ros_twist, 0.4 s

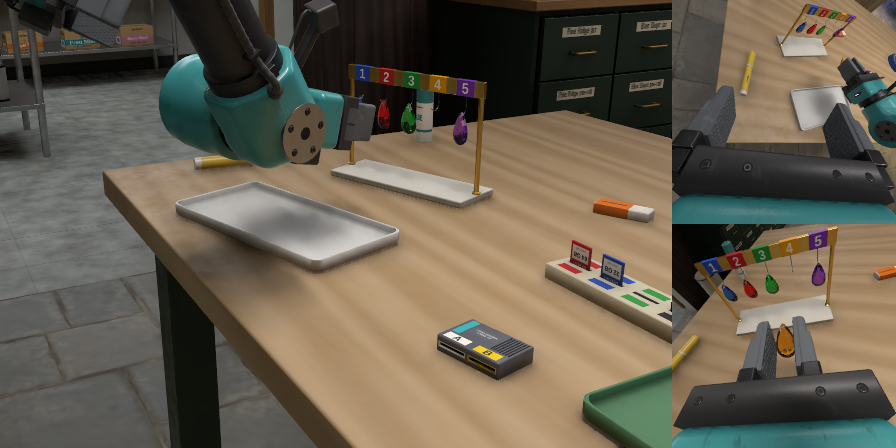R 740 -33 908, 84 49 -23, 49 -87 -3, 21. L 515 185 998, 88 -12 -47, 4 -95 32, 94. Camera 454 -848 1103, 29 89 -34, 95 -31 0

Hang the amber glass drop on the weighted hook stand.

right_twist: {linear: {x: 0.137, y: 0.034, z: 0.014}, angular: {x: 0.35, y: -0.48, z: -0.01}}
right_gripper: {position: 0.000}
left_twist: {linear: {x: 0.000, y: 0.000, z: 0.000}, angular: {x: 0.00, y: 0.00, z: 0.00}}
left_gripper: {position: 0.094}
